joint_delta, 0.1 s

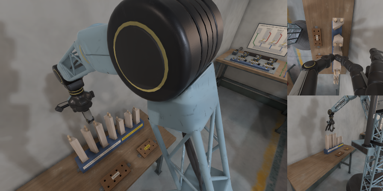R joints -47 18 -5 102 2 60 9, 507 422 378, 0 -1 -100, 84 55 -1, 0, tips 0 -13 175, 30 109 169, 0 7 178, -30 114 166. Torso joints 467. Base. Camera 24 193 909, 76 -10 -64, -13 -99 0

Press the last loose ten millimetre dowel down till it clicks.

R486500458497500508684501t500502499i500501499m500496498r500502499 B500500500
